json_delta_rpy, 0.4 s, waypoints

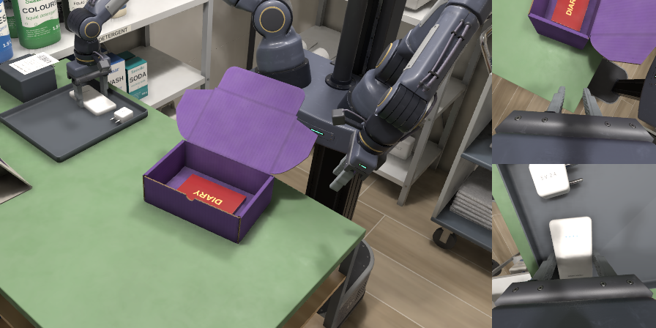R 464 -510 19, 0 0 -100, 100 -10 0, 68. L 420 249 147, 7 -37 -93, -91 -40 9, 34. Base. Camera 1268 599 881, -64 -44 -63, -62 78 8

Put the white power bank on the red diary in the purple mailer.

{"right": {"position": {"x": 1.4, "y": 11.8, "z": 61.4}, "rotation": {"roll": 0.1, "pitch": 0.0, "yaw": 0.2}, "grip": 0.47}, "left": {"position": {"x": 0.1, "y": -0.4, "z": 0.0}}}
